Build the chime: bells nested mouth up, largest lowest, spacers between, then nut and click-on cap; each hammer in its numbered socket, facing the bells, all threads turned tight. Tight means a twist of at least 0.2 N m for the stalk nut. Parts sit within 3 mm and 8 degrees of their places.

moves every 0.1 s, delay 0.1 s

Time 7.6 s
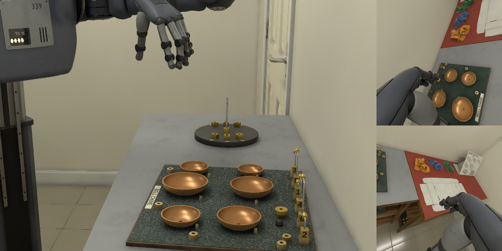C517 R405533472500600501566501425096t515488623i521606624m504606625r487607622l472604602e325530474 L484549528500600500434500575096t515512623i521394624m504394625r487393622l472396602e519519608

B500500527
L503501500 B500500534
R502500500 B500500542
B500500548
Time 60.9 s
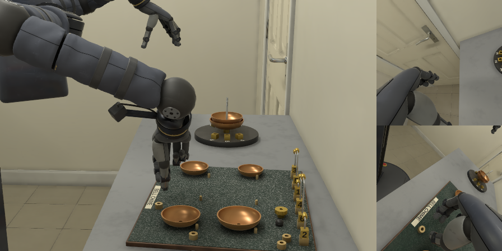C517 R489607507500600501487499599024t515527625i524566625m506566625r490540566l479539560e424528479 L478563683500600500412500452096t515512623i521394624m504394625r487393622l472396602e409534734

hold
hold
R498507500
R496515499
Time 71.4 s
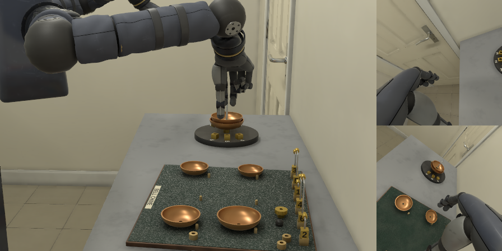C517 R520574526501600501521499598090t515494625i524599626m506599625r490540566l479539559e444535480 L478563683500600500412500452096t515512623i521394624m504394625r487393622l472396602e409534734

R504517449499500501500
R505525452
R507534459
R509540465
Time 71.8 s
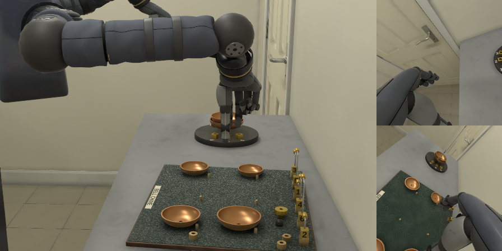C517 R522581504500600501521500598090t515494625i524599626m506599625r490540566l479539559e443535480 L478563683500600500412500452096t515512623i521394624m504394625r487393622l472396602e409534734

R510542471
R510542474
R508534480
R505524486
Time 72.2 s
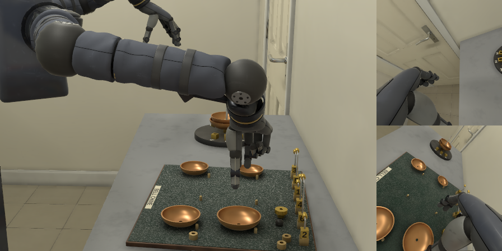C517 R526598491500600500521500598090t515494625i524599626m506599625r490540566l479539559e450537482 L478563683500600500412500452096t515512623i521394624m504394625r487393622l472396602e409534734

R502512493
R501504498
hold
hold
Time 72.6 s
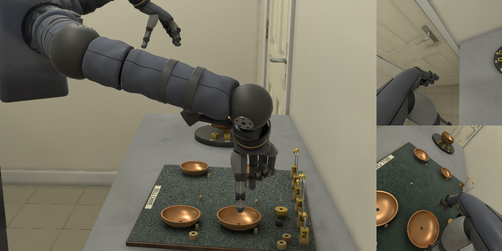C517 R528605487500600500521500598090t515494625i524599626m506599625r490540566l479539559e454538483 L478563683500600500412500452096t515512623i521394624m504394625r487393622l472396602e409534734

hold
hold
R496508502
R494517503
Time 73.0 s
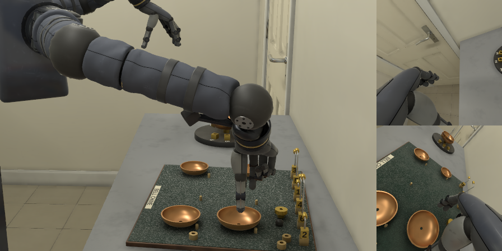C517 R528605487500600500521500598090t515494625i524599626m506599625r490540566l479539559e454538483 L478563683500600500412500452096t515512623i521394624m504394625r487393622l472396602e409534734

R494521502
R496520501
R498516501
R499511500
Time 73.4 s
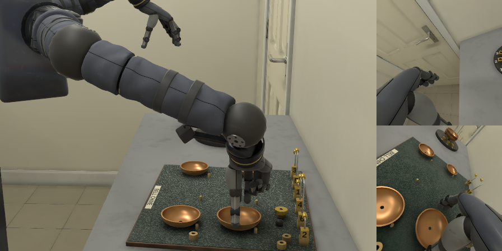C517 R526614488500600500521500598090t515494625i524599626m506599625r490540566l479539559e454539483 L478563683500600500412500453096t515512623i521394624m504394625r487393622l472396602e409534734

R500506500
hold
hold
hold
Rt500506500i500492500m501491500
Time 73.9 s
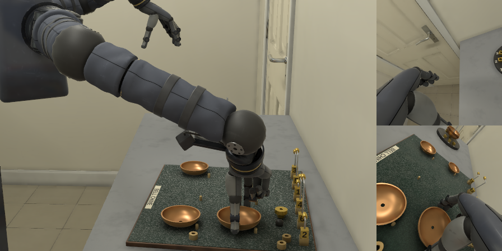C517 R526616488500600500521500598090t515494625i524599626m506599625r490540566l479539559e455539483 L478563683500600500412500452096t515512623i521394624m504394625r487393622l472396602e409534734

Rt500510500i500488500m501488500
Rt500509499i500489500m500488500
Rt500497500i500501500m499500500
Rt500503501i499501500m499500500
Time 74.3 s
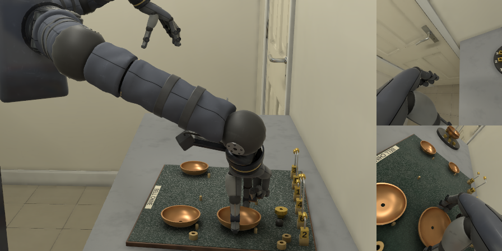C517 R526616488500600500521500598076t515499624i524590625m506590625r490540566l479539559e455539483 L478563683500600500412500452096t515512623i521394624m504394625r487393622l472396602e409534734

Rt500509501i499499500m500498499r500500497l500500498
Rt500512501i499495500m500495499
Rt500509501m500494500r500500497l501500497
Rt500509501i500493501m500492500r500500497
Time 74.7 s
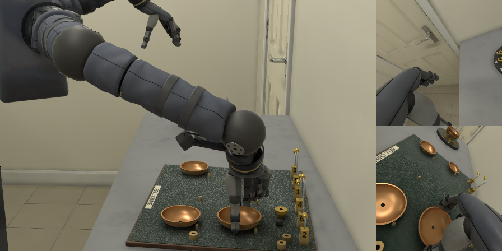C517 R526616488500600500521500598076t515500625i523591625m506591625r490540563l479539558e455539483 L478563683500600500412500452096t515512623i521394624m504394625r487393622l472396602e409534734

Rt500510501r500500497l501501498
Rr500500497l500500498
Ri500495500m500494500r500500497l500500498
hold
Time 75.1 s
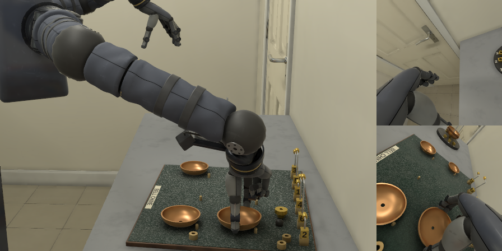C517 R526616488500600500521500598075t515499625i524590626m506589625r490540560l479539555e455539483 L478563683500600500412500452096t515512623i521394624m504394625r487393622l472396602e409534734

R500494501r500501498l500501498
R500484503
R500477513
R500477530r499501498l500501499
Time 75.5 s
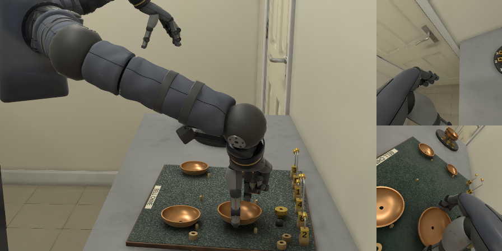C517 R526612489500600500521500598075t515499625i524590626m506589626r490541558l479540552e454538483 L478563683500600500412500452096t515512623i521394624m504394625r487393622l472396602e409534734

R501479543
R502480549
R502480550r500502499l500501499
R502480550e497502499
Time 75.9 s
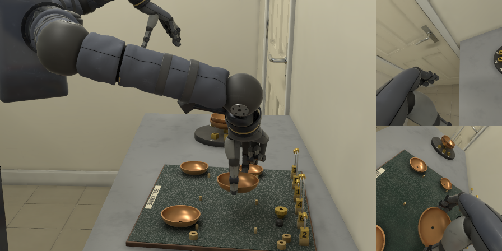C517 R526603507500600499521501598075t515499625i524590626m506589626r490542556l478541552e449536481 L478563683500600500412500452096t515512623i521394624m504394625r487393622l472396602e409534734

R501480550
R501480550
R501481550
R502482550
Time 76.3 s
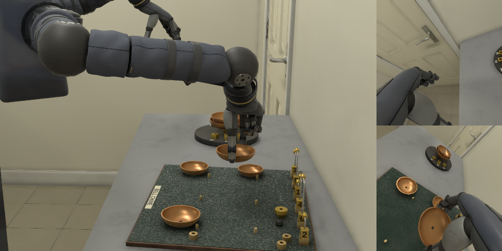C517 R526595528500600499521501598075t515499625i524590626m506589626r490543556l478542551e450537482 L478563683500600500412500452096t515512623i521394624m504394625r487393622l472396602e409534734

R502483550
R501485551
R501487552
R502490552
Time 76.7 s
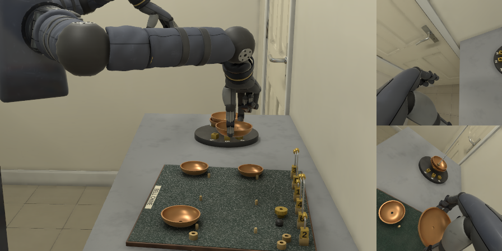C517 R527589549499600499521501598075t515499625i524590626m506589626r490543556l478542551e457537484 L478563683500600500412500452096t515512623i521394624m504394625r487393622l472396602e409534734

R502492552
R501494553
R501495553501500499500
R501497553
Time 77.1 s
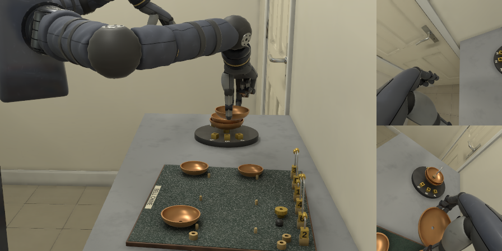C517 R527586572499600499521501598075t515499625i524590626m506589626r490543556l478542551e469539490 L478563683500600500412500452096t515512623i521394624m504394625r487393622l472396602e409534734

R501498553
R502498553
R502497553e534501531
R501497553
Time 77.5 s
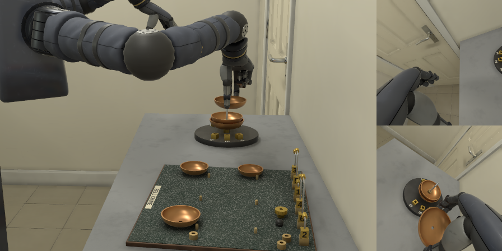C517 R528585595500600500521500598075t515499625i524590626m506589626r490543556l478542551e483542501 L478563683500600500412500452096t515512623i521394624m504394625r487393622l472396602e409534734

R501498552
R501500552
R502501548
R501503541
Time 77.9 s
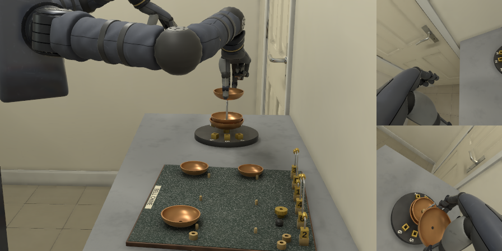C517 R528585617500600500521500598075t515499625i524590626m506589626r490543556l478542551e496543517 L478563683500600500412500452096t515512623i521394624m504394625r487393622l472396602e409534734

R500504533
R500503526
R500501517
R500500507
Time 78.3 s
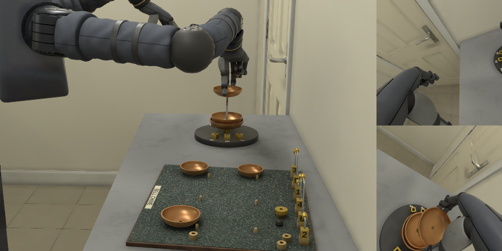C517 R528587630500600500521500598075t515499625i524590626m506589626r490543556l478542551e503544529 L478563683500600500412500452096t515512623i521394624m504394625r487393622l472396602e409534734

hold
R500499499
hold
hold
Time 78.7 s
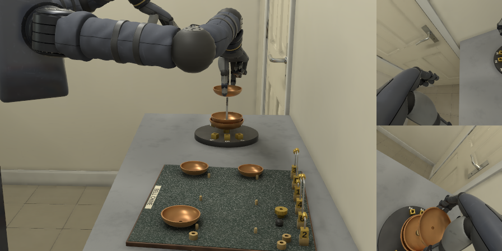C517 R528587631500600500521500598075t515499625i524590626m506589626r490543556l478542551e503545531 L478563683500600500412500453096t515512623i521394624m504394625r487393622l472396602e409534734

R499502501
R499505501
R499506501
R500505500
hold
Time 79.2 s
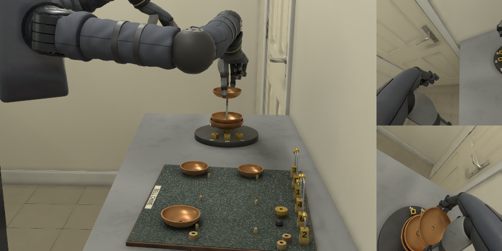C517 R528589632500600500521500598075t515499625i524590626m506589626r490543556l478542551e503545531 L478563683500600500412500452096t515512623i521394624m504394625r487393622l472396602e409534734

hold
hold
R500510500e500500500
R500521500
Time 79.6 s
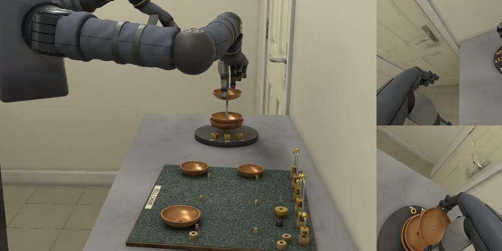C517 R528589632500600500521500598075t515499625i524590626m506589626r490543556l478542551e503546531 L478563683500600500412500452096t515512623i521394624m504394625r487393622l472396602e409534734

R500527500
R499527500
R499522500
R499515500
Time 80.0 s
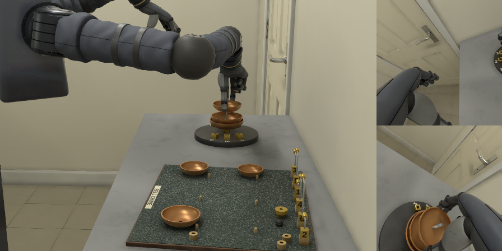C517 R528600632500600500521500598075t515499625i524590626m506589626r490543556l478542551e503549531 L478563683500600500412500452096t515512623i521394624m504394625r487393622l472396602e409534734

R500507500
R500502500
hold
hold
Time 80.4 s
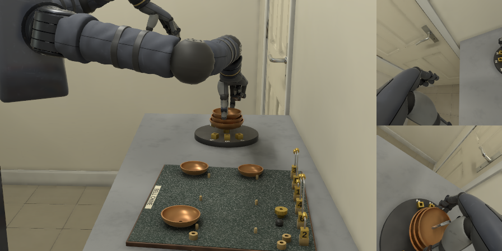C517 R528604632500600500521500598075t515499625i524590626m506589626r490543556l478542551e503551531 L478563683500600500412500452096t515512623i521394624m504394625r487393622l472396602e409534734

Rt500508500i499496500m501496499
R499498500t500503500i500499500m500499500
R499497500t500499500i500501500m500501500
R500497500t500498500i500502500m500502500
R500495500t500497500i500503500m500503500
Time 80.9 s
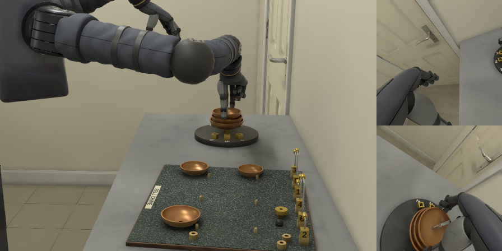C517 R528604632500600500521500598077t515498624i524591626m506590626r490543556l478542551e503551531 L478563683500600500412500452096t515512623i521394624m504394625r487393622l472396602e409534734

R500493500t500497500i500505500m500504500
R500492500t500499500
R500492500i500505500m500506500r500499502l500500502
R500494500r500498506l501498505
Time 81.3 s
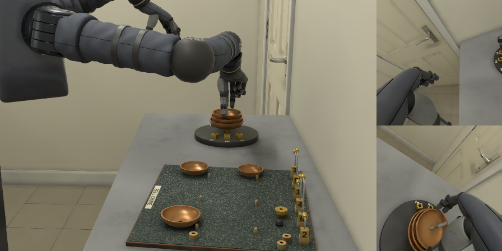C517 R528601632500600500521500598085t515495624i524595626m506594626r490543556l478542551e503550531 L478563683500600500412500452096t515512623i521394624m504394625r487393622l472396602e409534734

Rr500499504l501497505
Rt500499500r500497504l501498505
Rr500498504l500500503
R500498500t500504500i500496500m500496500r500500505l500500503
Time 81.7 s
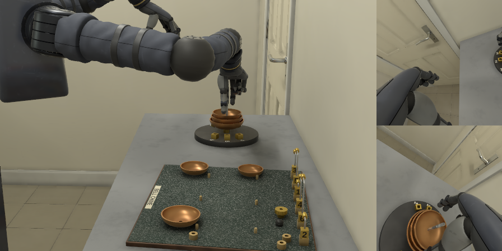C517 R528600632500600500521500598089t515495624i524599626m506599626r490541561l479539556e503549531 L478563683500600500412500452096t515512623i521394624m504394625r487393622l472396602e409534734

R500488500t500512500i500489500m500489500
R499476498i500489500m500489500
R498469491500501500500t500510500i500490500m500488500
R497469481500502500500t500510500i500489500m500488500e494485484
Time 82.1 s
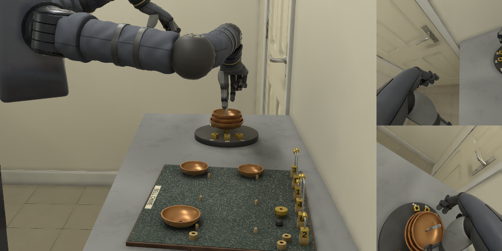C517 R528595631500600500521500598070t515505625i524589626m506589626r490541566l478539559e503548531 L478563683500600500412500452096t515512623i521394624m504394625r487393622l472396602e409534734

R494483465500503500500t500511500i500489500m500488500e485490468
R492499452500505500500t500510500i500488500m500488500e477494458
R492507445500505501500t500509500i500488500m500488500
R492507445500505501500t500510500i500494500m500494500
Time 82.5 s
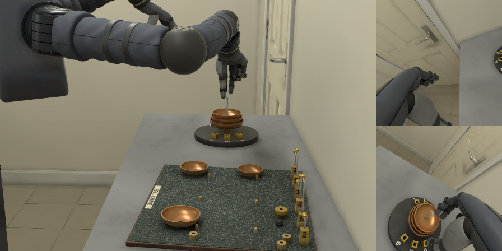C517 R526588618501600500526500597043t515517625i524575626m506574626r490541566l478539559e497543518 L478563683500600500412500452096t515512623i521394624m504394625r487393622l472396602e409534734

R491507446500505500500t500500499
R491507447499505500500t500505499i499495499m500496499r500500499l501500499
R491507447499505500500t500503500i500497500m500498500r500499500l501500500
R492508447500505501500t500503500i500498500m500499500
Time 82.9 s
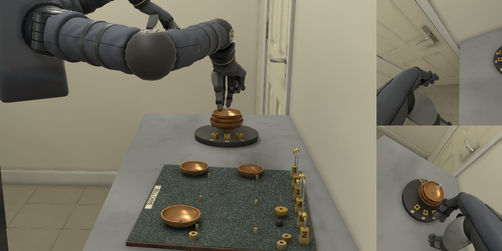C517 R523590595501600500533500594030t515523624i524568626m506567625r490541566l479539559e482542500 L478563683500600500412500453096t515512623i521394624m504394625r487393622l472396602e409534734

R492507447500505501500t500506499i500497499m500497499r500500499l500500499
R492507446500505501500t500501500i500501500m500501500r500501500l500500501
R491507446500505500500i500501500r500500501l500500501
R491508446499505500500r500500501
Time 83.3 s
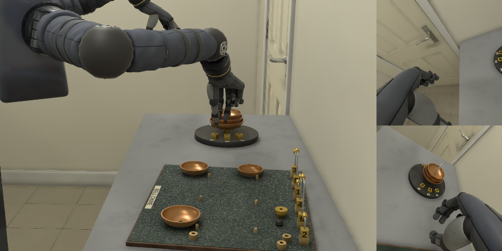C517 R520594572500600500540500592021t515529624i524564625m506564625r490540565l479539559e463538487 L478563683500600500412500453096t515512623i521394624m504394625r487393622l472396602e409534734

R491507447499505500500e458495487
R492507447500505500500
R492507447500505500500
R492508446500505501500
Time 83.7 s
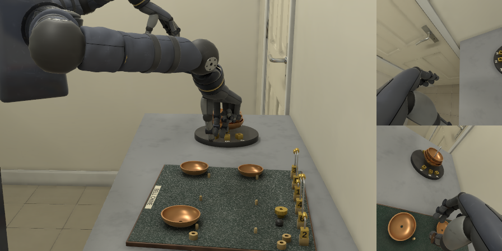C517 R516597549501600500547499588024t515527624i524566625m506567625r490540566l479539560e444535480 L478563683500600500412500452096t515512623i521394624m504394625r487393622l472396602e409534734

R492507446500505501500
R492507446499505500500
R491507447499505500500
R491507447500505500500
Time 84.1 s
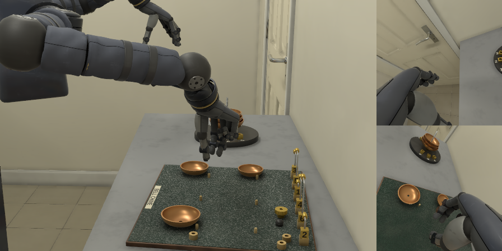C517 R513600526500600500554500584024t515527624i524566625m506567625r490540566l479539560e430534479 L478563683500600500412500452096t515512623i521394624m504394625r487393622l472396602e409534734

R492508446500505500500
R492508446499505501500
R492507447499505501500
R492507447500505500500
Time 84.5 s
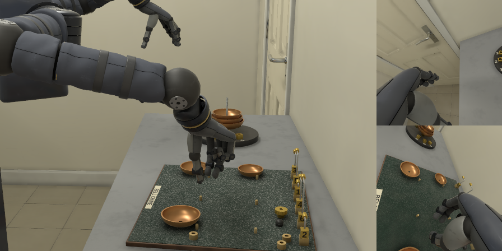C517 R510603503500600500560500580024t515527624i524566625m506567625r490540566l479539560e422536478 L478563683500600500412500453096t515512623i521394624m504394625r487393622l472396602e409534734

R492507448500505500500
R492506451499505500500
R494505461499504500500
R496504472
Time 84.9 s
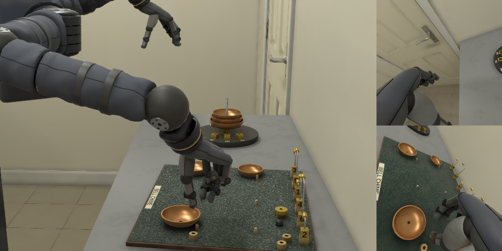C517 R507606481500600500565500576024t515527624i524566625m506567625r490540566l479539560e420539479 L478563683500600500412500452096t515512623i521394624m504394625r487393622l472396602e409534734

R498502486500501500500
hold
hold
hold
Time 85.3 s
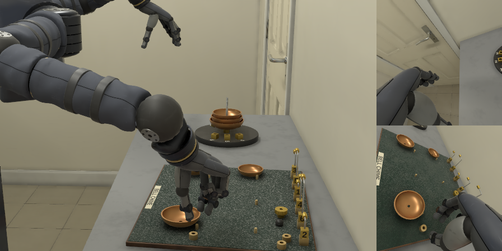C517 R506607473500600501567499574024t515527624i524566625m506567625r490540566l479539560e420541478 L478563683500600500412500452096t515512623i521394624m504394625r487393622l472396602e409534734

hold
R498507501
R496515503
R496520503
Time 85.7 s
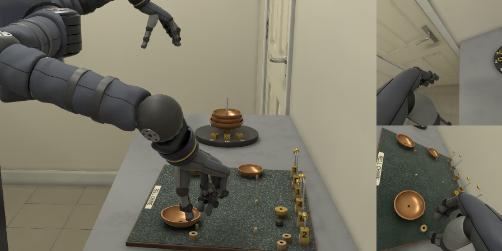C517 R505608473500600500567500574024t515527624i524566625m506567625r490540566l479539560e420541479 L478563683500600500412500452096t515512623i521394624m504394625r487393622l472396602e409534734

R497521503
R498518502
R499514501
R500507500
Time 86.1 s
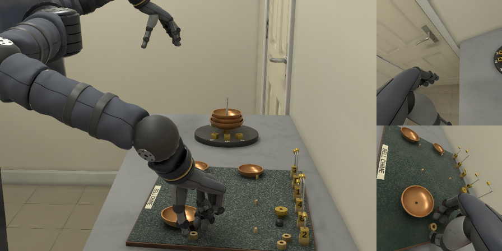C517 R504616474500600500567500574024t515527624i524566625m506567625r490540566l479539560e420544479 L478563683500600500412500453096t515512623i521394624m504394625r487393622l472396602e409534734

hold
R500500500
hold
Rt500504500i500496500m500496500
Rt500505500i500495500m500495500
Rt500505500i500495500m500495500
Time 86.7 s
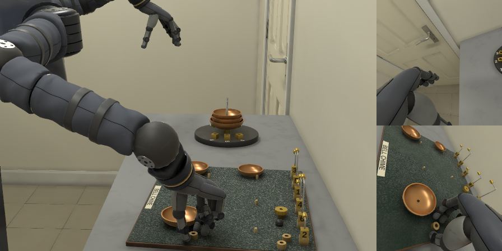C517 R504618474500600500567500574022t515528624i524565625m506566625r490540566l479539560e421545479 L478563683500600500412500452096t515512623i521394624m504394625r487393622l472396602e409534734

Rt500504500i500495500m500495500
Rt500504500i500495500m500495500
Rt500504500i500495500m500495500
Rt500499500i499500500m500494500
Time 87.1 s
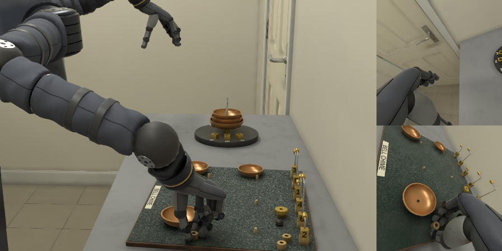C517 R504618474500600500567500574011t515533625i524559626m506559626r490540566l479539560e421545479 L478563683500600500412500452096t515512623i521394624m504394625r487393622l472396602e409534734

Rt500504499i499498499m500499499
Rt501509497i499496498m500498498r500500497l500500498
Rm500500499
Rm500499499r500500497l501500497
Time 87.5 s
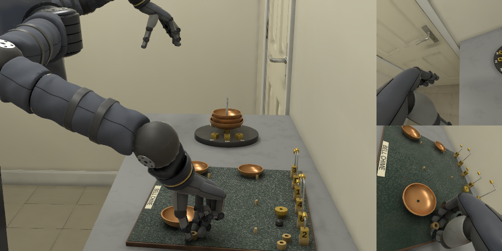C517 R504618474500600500567500574009t515534624i524558626m506556625r490540565l479539559e421545479 L478563683500600500412500452096t515512623i521394624m504394625r487393622l472396602e409534734

Rt500506499i499495499m500498499r500500497
Ri499494499r500500497l501500498
Rr500500497l500500498
Rt501507498l500500498
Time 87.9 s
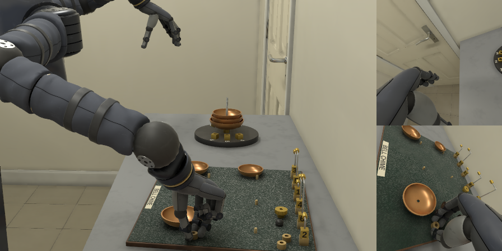C517 R504618474500600500567500574008t515534624i524558626m506557625r490540562l479539556e421545479 L478563683500600500412500452096t515512623i521394624m504394625r487393622l472396602e409534734

R500498500r500501498l500501498
R500489503
R501480509l500501499
R504481525r499501499l500501499
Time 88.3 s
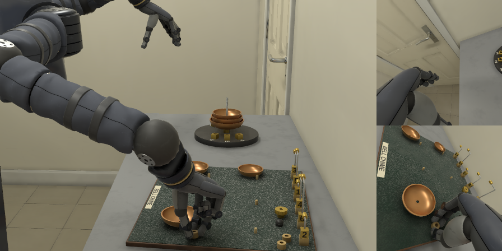C517 R504617475500600500567500574007t515535624i524557626m506557625r491541559l479540554e420544479 L478563683500600500412500452096t515512623i521394624m504394625r487393622l472396602e409534734

R507486543
R509489552
R509490555
R509491555
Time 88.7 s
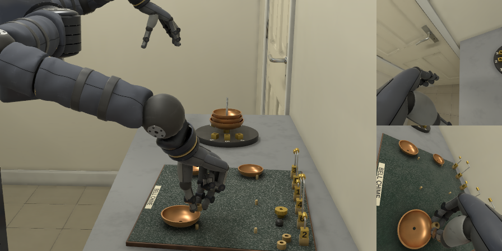C517 R506610490500600500567500574007t515535624i524557626m506557625r490541558l478541553e418539479 L478563683500600500412500452096t515512623i521394624m504394625r487393622l472396602e409534734

R509490555
R509490554
R509490554
R510490555
